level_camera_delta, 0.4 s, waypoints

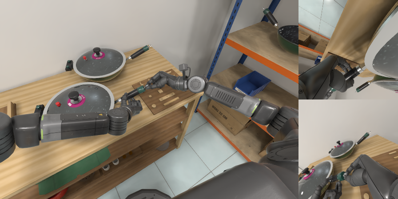R -6 479 480, -87 45 -19, -21 1 98, 0, tips 15 41 124, 18 50 125, 7 43 71, -10 40 63, -21 39 57. L -98 526 452, -13 2 99, -46 -89 -4, 24, tips 15 -27 124, 24 -66 126, 6 -66 125, -10 -43 55, -22 -42 51. Base. Head -22 50. Camera 633, 0 77 64, 100 0 0

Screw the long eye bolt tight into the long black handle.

R501501499454523490500t501503499i500497499m500500496r500501496l500502498 L500500500500500500485t500486496i500506498m500511495r500501500l500500500 B500500500
